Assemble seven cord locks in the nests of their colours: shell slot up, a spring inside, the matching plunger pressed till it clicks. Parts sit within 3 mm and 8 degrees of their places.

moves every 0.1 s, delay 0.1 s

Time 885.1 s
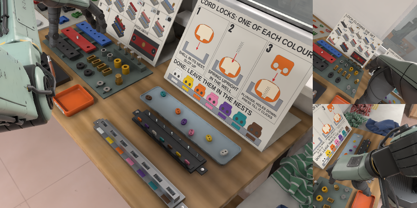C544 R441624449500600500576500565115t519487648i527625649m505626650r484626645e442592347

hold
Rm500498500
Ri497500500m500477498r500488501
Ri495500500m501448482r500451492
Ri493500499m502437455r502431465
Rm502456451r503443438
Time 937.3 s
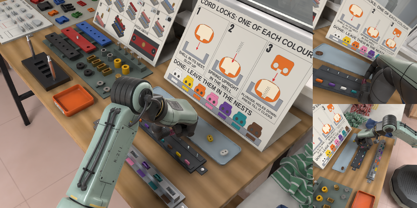C544 R509671394496599510591499542006t522537628i524573630m508552584r487549574e453649302

R482498486517526505500
R482498486517527503500
R482498487517526501500
R481499488517525499500
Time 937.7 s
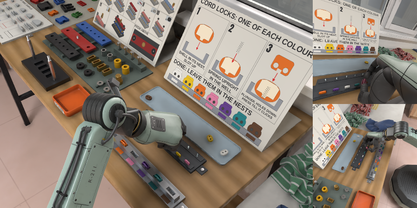C544 R501669389500593537600500502006t522537628i524573630m508552584r487549574e445654292

R481499488517525498500
R481499489517525496500
R481499490516524495500
R480500490515524493500
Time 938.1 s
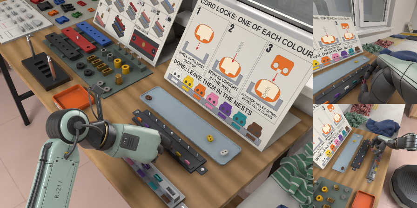C544 R494668385522580556593500464006t522537628i524573630m508552584r487549574e438657282

R480500491514525492500
R479501492513526490500
R480503493512525489500
R487510496508517492500
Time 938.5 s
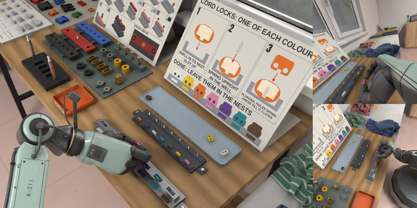C544 R486667380554562558573500432006t522537628i524573630m508552584r487549574e435657282

R494515498504508496500
R498510499
hold
R500500500499500501500
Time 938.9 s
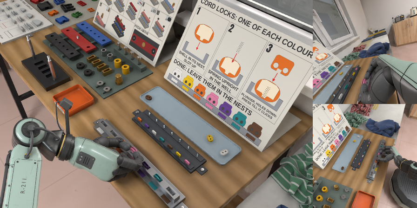C544 R484671379564555554565500424006t522537628i524573630m508552584r487549574e433656285

hold
R500501501
R500503501
R500504501
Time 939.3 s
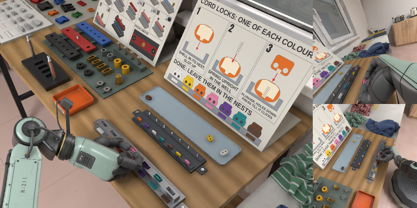C544 R484671379563555554565500424006t522537628i524573630m508552584r487549574e433656286

R501505501
R501505501
hold
R500502500
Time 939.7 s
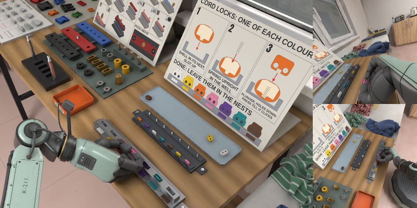C544 R484673380563555554565500424006t522537628i524573630m508552584r487549574e433656286

hold
R499501499
hold
R499500499
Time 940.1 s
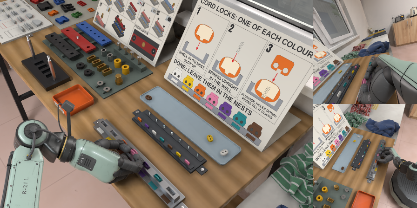C544 R484674379563556554565500424006t522537628i524573630m508552584r487549574e433656286

R500500500
hold
hold
hold
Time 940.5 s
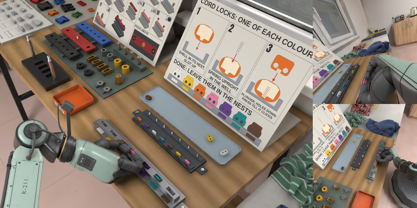C544 R484674379563555554565500424006t522537628i524573630m508552584r487549574e433656286

hold
Rt500501500
Ri500499500
Rt500499500i500501500
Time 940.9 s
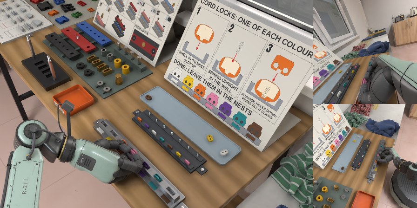C544 R484674379563555554565500424006t522537628i524573630m508552584r487549574e433656286

hold
Rt500498500i500502500
Ri500502500
hold
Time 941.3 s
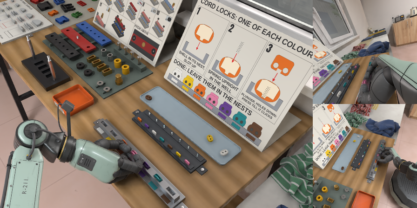C544 R484674379563556554565500424008t522536628i524574631m508552584r487549574e433656286

hold
R500499500t500499500
R501490500t500498500i499502500
R505482501499498501500t500499500i499503500m500500502r500500502
R518483505494491506500m500500504r500499504
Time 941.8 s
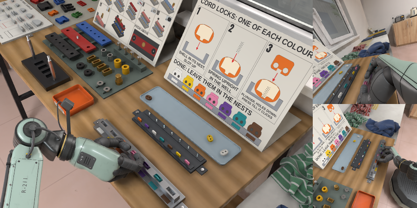C544 R484671380563556554565500424011t522534628i523576631m508552584r487549575e433656286

R531489509488485511500t500501500i500501500m500500504
R538495511486481513500m500500503r500500503
R540499512485480512500m500500502
R540501512483480510500r500500501
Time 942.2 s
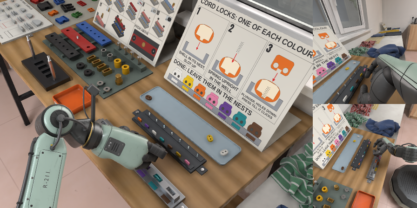C544 R497668384539574555581500441011t522535628i523578631m508552588r487549579e437656287

R540502514482480509500
R541503515482479508500
R542503515480478507500
R542503516479478506500
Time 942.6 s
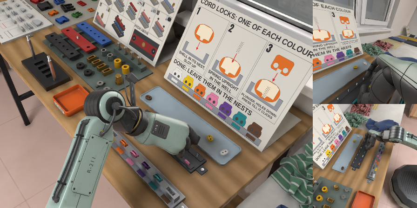C544 R513670389513591540595500469011t522535628i523578631m508552589r487549580e446653296

R542503517479478504500
R540504516479479502500
R536506515480480500500
R526511511486485499500
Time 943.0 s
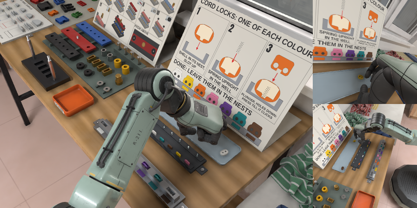C544 R531672395499599510600501501011t522535628i523578631m508552589r487549580e460644311

R513515506493492499500
R504513502
hold
R500502500
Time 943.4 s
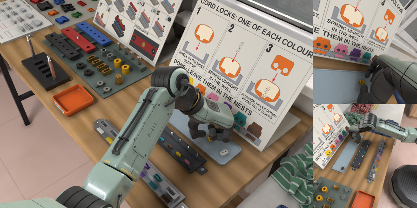C544 R536677397499600500599501512011t522535628i523578631m508552589r487549580e465639316

hold
hold
R500504500
R500510500
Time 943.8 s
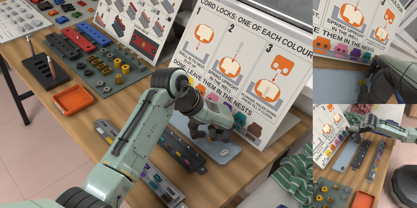C544 R536677397500600500599500512011t522535628i523578631m508552589r487549580e465639316

R500510499
hold
R500500500
hold
hold
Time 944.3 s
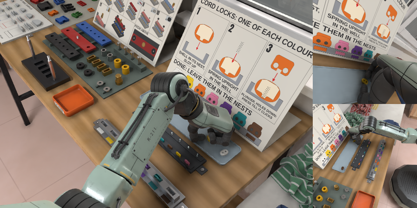C544 R536680397500600500599500512011t522535628i523578631m508552589r487549580e464640316

Rt500503500i500496500
Rt500505500i500495500
R500500500i500495500
Ri500495500
Ri500495500
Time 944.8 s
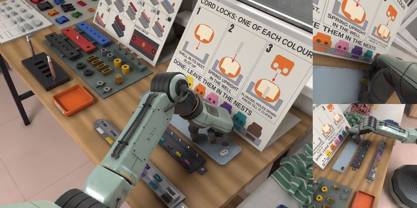C544 R536680397499600500599500512005t522539628i524574631m508552589r487549580e464640316

Rt500501500i501495500
Rt500498500i500499499
Rt500500499i500499498m500500498r500500498
Rt501500499m500500497r500500496
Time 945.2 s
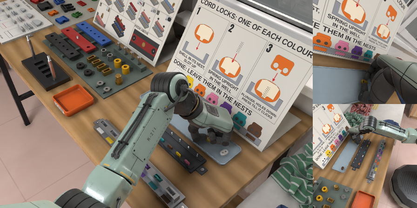C544 R536680397500600500599500512003t522539629i524570631m508552589r487549580e464640316

Rt501502499i501497499m500500496
Ri500497500m500500496r500500497
Rt500502500r500501497
Rm500500498
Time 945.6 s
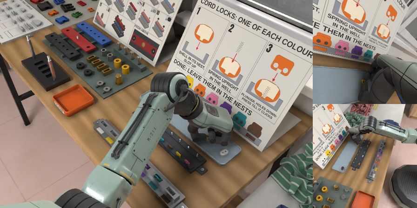C544 R536680397500600500599500512002t522539628i525568630m508552585r487549575e464640316

R500499500499496500500t500503500
R500496500499489500500
R500496500500480500500i500498499
R500497501501472500500
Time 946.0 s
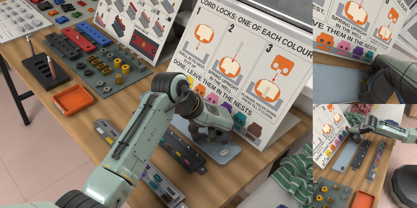C544 R536679397500600499598501520001t522540629i525568630m508552583r487550573e464640315

R500499501501468500500
R501500500501467500500
R501501500500467500500
R501499501501467500500
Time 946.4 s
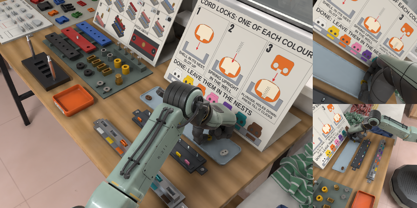C544 R536679397500600499583500556001t522540629i525568630m508552583r487550573e466643308

R501499501501467501500
R501499501501466501500
R501500501501466501500
R501500501500467501500
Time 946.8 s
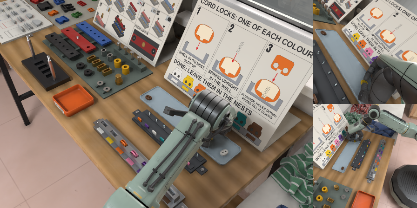C544 R536679398500600499540500592001t522540629i525568630m508552583r487550573e473641306

R500501501500471501500
R500503501501477501500
R500504500501486501500
hold
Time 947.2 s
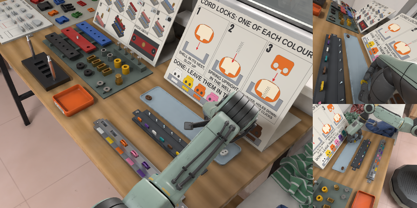C544 R536680398500600500497500600001t522540629i525568630m508552583r487550573e481636309

R500502499
hold
hold
Rt500501500i500499500
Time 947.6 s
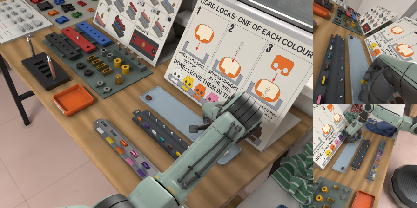C544 R536680398500600500492500600001t522540628i525568630m508552583r487550573e482635310

Rt500499500i500500501
Ri500501500
Rt500499500
Rt500499500i500502499
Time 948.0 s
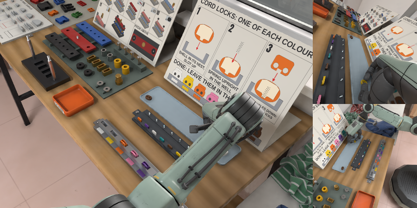C544 R537680398500600500493500600002t522539628i525568631m508552583r487550573e482635309

Rt500498500
Rt500494500i499506500m500500501r500500501
Ri499508500m500500504r500499503
Rt500498500m500500505r500499505
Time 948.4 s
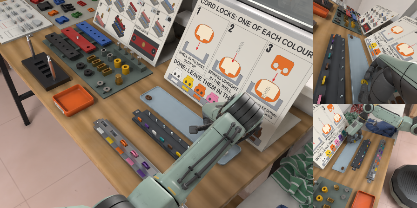C544 R536680398500600500493500600006t522536628i524571630m508552583r487550573e482635309

Rm500500504
Rm500500503r500500503
hold
hold
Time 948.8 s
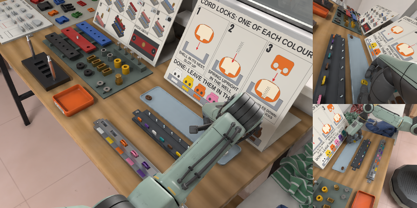C544 R536680398500600500493500600011t522534628i524578630m508552589r487549579e482635309

R500493500500503498500
R499487499500509496500
R498490499499517493500
R497496500498524490500
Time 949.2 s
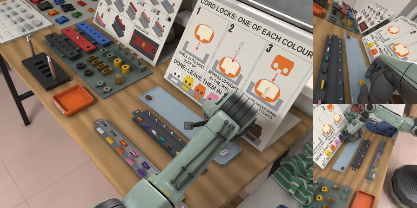C544 R537677398504600500503500600011t522534628i524578630m508552589r487549579e480637309

R498498500498528489500
R498499500497529489500
R498499501495528489500
R499499501494528489500
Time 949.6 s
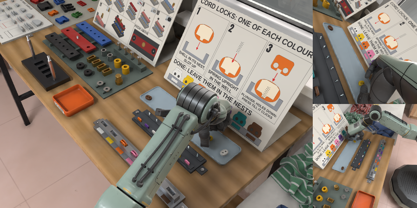C544 R536676397517598491543501590011t522534628i524578630m508552589r487549579e469643307

R499499502493529490500
R499499502491529491500
R500499502490528491500
R501499502490527492500
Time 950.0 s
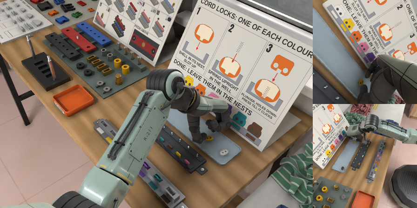C544 R536675397522593472577501563011t522534628i524578630m508552589r487549579e463640315

R500499502491524494500
R500499502492520496500
R501499502492518497500
R501502501493516498500
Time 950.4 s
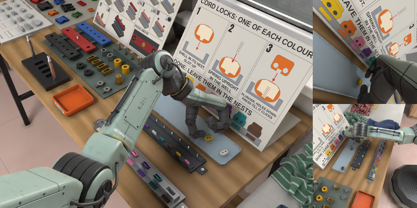C544 R536675396516587454594500533011t522534628i524578630m508552589r487549579e464630329

R501506501495513498500
R500505500497507499500
hold
hold
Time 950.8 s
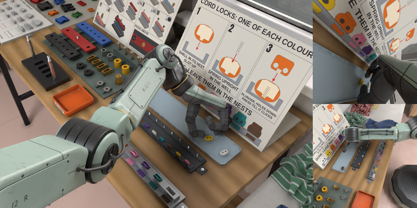C544 R536677396510584446598500518011t522534628i524578630m508552589r487549579e467618340

hold
R501506500
R501512500500499500500
R500509500
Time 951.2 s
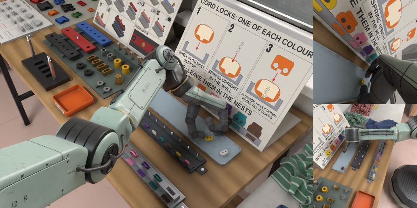C544 R536678396510584446598500518011t522534628i524578630m508552589r487549579e467617340

hold
Ri499501501
hold
Rt500501500i500499501
Rt500505500i500496501
hold
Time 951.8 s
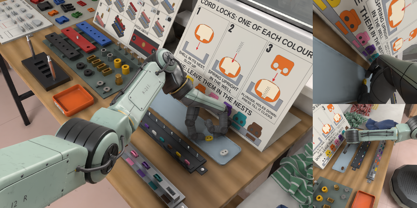C544 R536680396510584446598500519011t522534628i523578630m508552589r487549579e467618340

Ri500495500
Ri500495500
Rt500497500i500499500
Rt500499499i500499499m500500498r500500498
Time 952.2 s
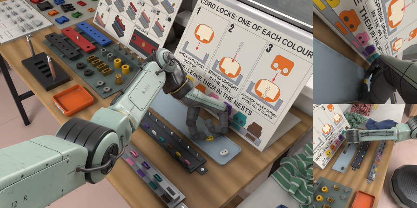C544 R536679396510584446598500519006t522538629i524574631m508552589r487549579e467617340

Rt501501499i501498499m500500497r500500497
Rm500500497r500500497
Ri500498500m500500497r500500497
hold
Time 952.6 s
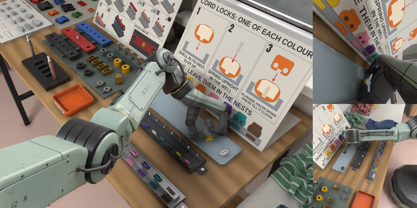C544 R536680396510584446598500519006t522537628i524573630m508552586r487549576e467618340

R500500500m500500498
R498493499502501501500
R494486499504503501500
R486487498510507501500
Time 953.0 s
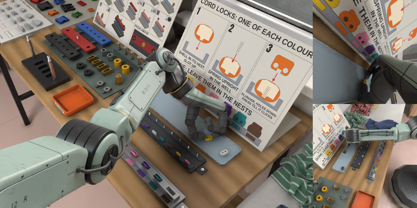C544 R536679396510584447598500519006t522537628i524573630m508552584r487549575e467619339

R478492498515510502500
R474495497517512502500
R470495498519514501500
R467495497521515500500
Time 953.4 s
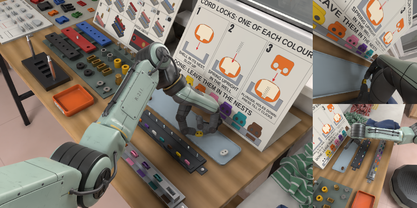C544 R527674396502594465600500505006t523537628i524573631m508552584r487549575e463628332

R464495497524517498500
R460496496526519497500
R457496496526519495500
R456496497526519493500
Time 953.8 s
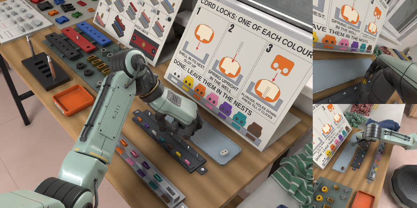C544 R512672397501600501598500480006t523537628i524573631m508552584r487549575e454640320

R456497498525519491500
R457498498524518489500
R458498499522517488500
R459499499521517487500
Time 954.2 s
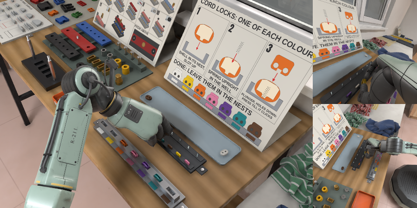C544 R494670397520591536589499454006t523537628i524573631m508552584r487549575e441649307

R459499500520517486500
R458500501519516485500
R460501501518516484500
R470506501513512487500
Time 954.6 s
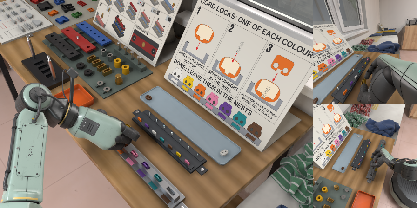C544 R477669397548570553574500433006t523537628i524573631m508552584r487549575e431651302

R483510502507507493500
R493507501503503497500
hold
hold
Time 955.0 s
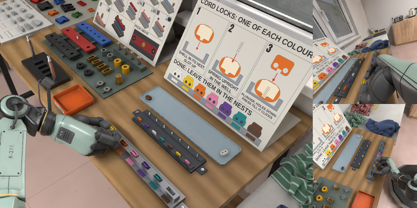C544 R469671398564555554564500424006t523537628i524573631m508552584r487549575e427650305

R500503500
R500505500
R500505501
R501505501
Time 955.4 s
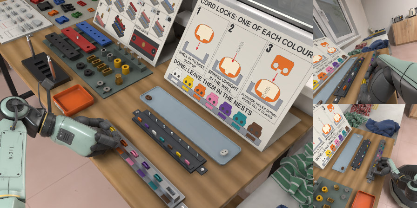C544 R468672398564555554565500424006t523537628i524573631m508552584r487549575e427650305

hold
R501502500
R500501500
R499501499
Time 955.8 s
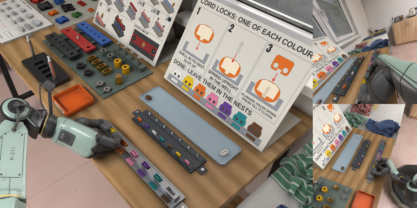C544 R469673398564555554565500424006t523537628i524573631m508552584r487549575e427650305

hold
R499500499
hold
R501500500
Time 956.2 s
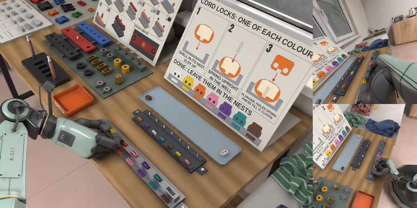C544 R468674398564555554565500424006t523537628i524573631m508552584r487549575e427650304

hold
R500501500
hold
hold
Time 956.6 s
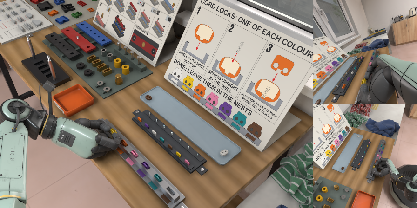C544 R469674398564555554565500424006t523537628i524573631m508552584r487549575e427650304

Rt499501500
Ri500499500
Rt500499500i500501500
hold
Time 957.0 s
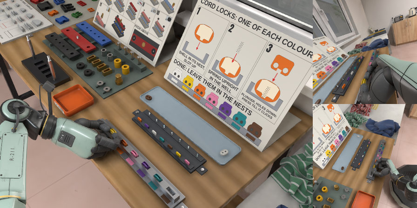C544 R469674398564555554565500424006t523537629i524573631m508552584r487549575e427650304

Rt500498500i500502500
Rt500498500
Rt500498500
hold
